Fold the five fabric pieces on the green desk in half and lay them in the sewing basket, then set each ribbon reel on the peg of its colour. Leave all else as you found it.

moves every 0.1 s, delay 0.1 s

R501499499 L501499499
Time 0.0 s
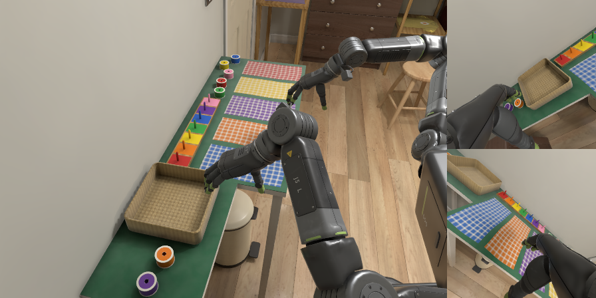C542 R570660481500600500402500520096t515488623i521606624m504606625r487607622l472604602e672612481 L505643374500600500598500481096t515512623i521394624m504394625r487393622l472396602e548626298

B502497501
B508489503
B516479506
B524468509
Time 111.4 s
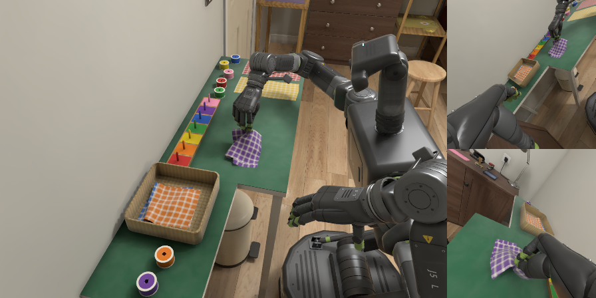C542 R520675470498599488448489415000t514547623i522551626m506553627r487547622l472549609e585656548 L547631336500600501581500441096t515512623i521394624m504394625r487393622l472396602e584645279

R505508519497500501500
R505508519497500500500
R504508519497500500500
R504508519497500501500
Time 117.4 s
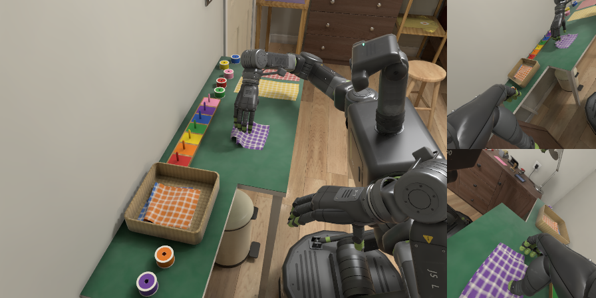C542 R522679481500600501477501403066t515506625i521587626m504588626r487588621l472590609e583657547 L547631336500600500581500441096t515512623i521394624m504394625r487393622l472396602e584645279

hold
hold
hold
R502499501
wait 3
R500502501t500504500i500496500m500495500r500495500l500495500
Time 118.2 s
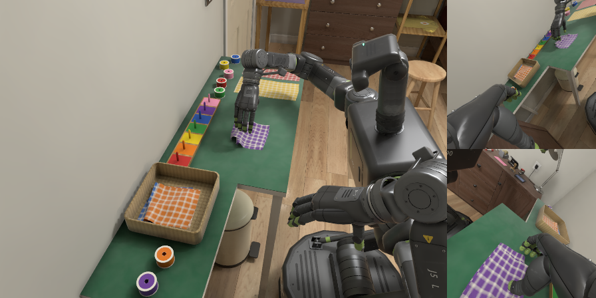C542 R522679481500600500477500403066t515506625i521587626m504588626r487588621l472590609e583657547 L547631336500600500581500441096t515512623i521394624m504394625r487393622l472396602e584645279

R500505501
R499509501t500504500i500496500
R499512501t500510499i500495499m500497499
R499514502t500501500i500499500m500499500
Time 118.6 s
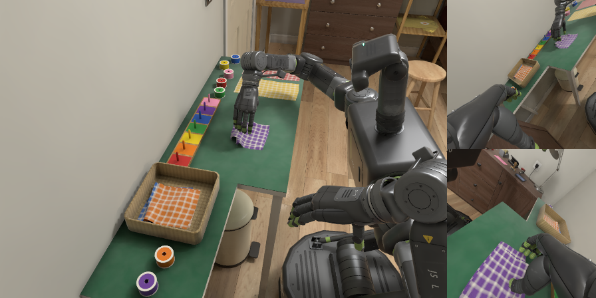C542 R521682481500600500477500403054t515513624i521582625m504582625r487583621l472585609e583658547 L547631336500600500581500441096t515512623i521394624m504394625r487393622l472396602e584645279

R499515503
R499514502
R499513502
R499510501
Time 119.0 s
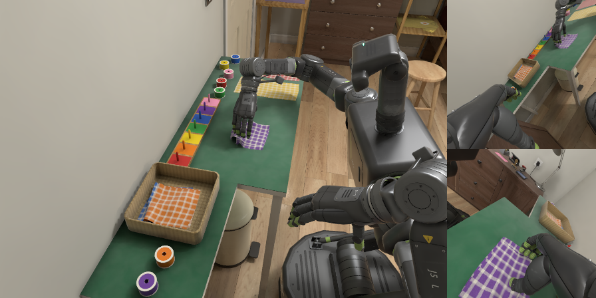C542 R521688482500600500477500403056t515512625i521582626m504582626r487583621l472585609e585660547 L547631336500600500581500441096t515512623i521394624m504394625r487393622l472396602e584645279

R499508501
R500507500
R501507500
R501506500
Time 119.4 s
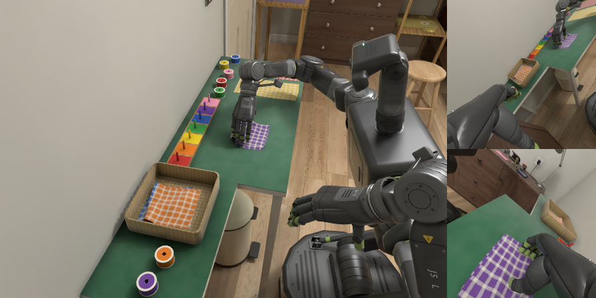C542 R520692482500600501477501403056t515511625i521582626m504582626r487583621l472585609e585661547 L547631336500600500581500441096t515512623i521394624m504394625r487393622l472396602e584645279

R501504500e502498501
hold
R501500501
hold
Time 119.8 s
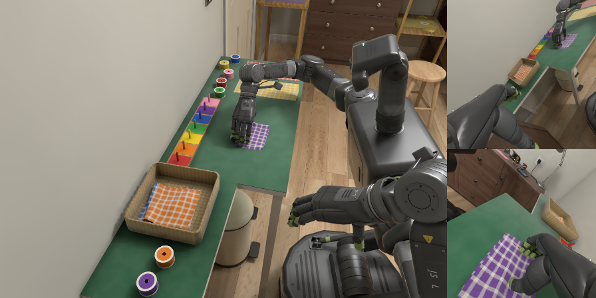C542 R520693482500600500477500403056t515511625i521582626m504582625r487583621l472585609e586661548 L547631336500600500581500441096t515512623i521394624m504394625r487393622l472396602e584645279

hold
hold
R501501500
R501503500
Rm501501500
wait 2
Rm500501500
Rt500505500i500495500m500495500r500495500l500494500
hold
Rr500495500l500494500
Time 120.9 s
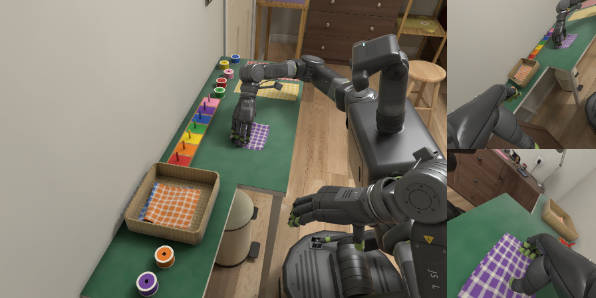C542 R520693482500600500477500403052t515513625i521581626m504579625r487579621l472580609e586661548 L547631336500600501581500441096t515512623i521394624m504394625r487393622l472396602e584645279

Rt500505500i500495500m500495500r500495500l500494500
Ri500495500r500495500l500494500
Rt500505500i500495500m500495500r500495500l500494500
Rt500505500i500494500m500495500r500495500l500494500
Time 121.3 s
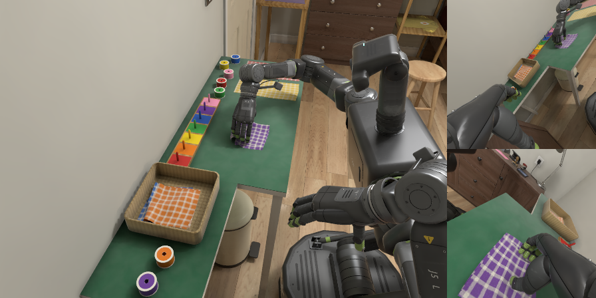C542 R520693482500600500477500403046t515515625i521578626m504574625r487573622l472573609e586661548 L547631336500600501581500441096t515512623i521394624m504394625r487393622l472396602e584645279

Rt500505500m500495500r500495500l500495500
Rt500506500i500494500m499495500r500495500l500495500
Rt501506500i500494500m499495500r500495500l500495500
Rt501506500i500493500m500495500r500495500l500495500
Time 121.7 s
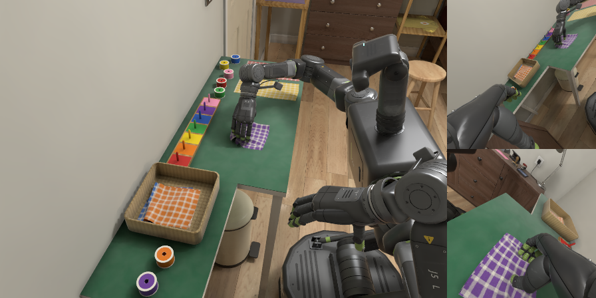C542 R520693482500600500477500403037t514519625i521574626m504568625r487567622l472566609e586661548 L547631336500600501581500441096t515512623i521394624m504394625r487393622l472396602e584645279

Rt501507499i500493499m500495500r500495500l501495500
Rt500507499i500492499m500495500r500495500l501495500
Rt500506500i500498500m500495500r500495500l500495500
Rt500505500m500495500r500495500l500495500
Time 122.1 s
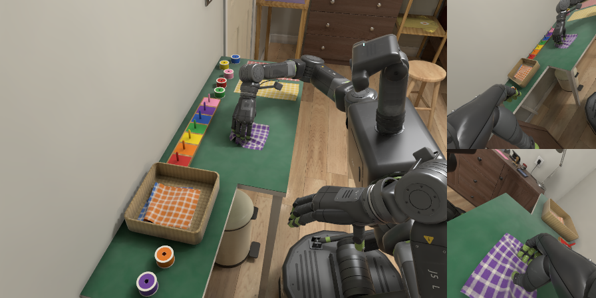C542 R520693482500600500477500403026t515524624i521569626m504562625r487560622l473559609e586661548 L547631336500600501581500441096t515512623i521394624m504394625r487393622l472396602e584645279

Rt500506500i500501500m500495500r500495500l500495500
Rt500507500m500495500r500495500l500495500
Rt500507500m500495500r500495500l500495500
Rt500503500m500495500r500495500l500495500
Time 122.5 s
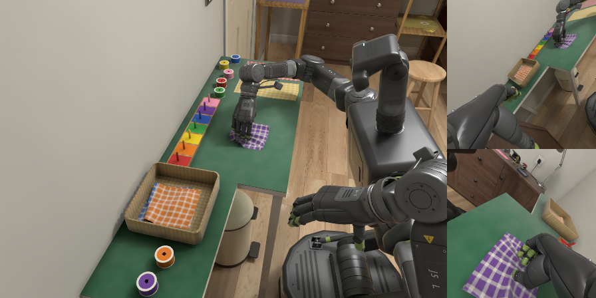C542 R520693482500600501477501403020t515527625i521570626m504556626r487554622l472553609e586661548 L547631336500600500581500441096t515512623i521394624m504394625r487393622l472396602e584645279

Rt500502499m500494500r500494500l500496500
Rm500494500r500494500
Rm500494499
Rt501513497i500496499m500498498r500506500l501507500
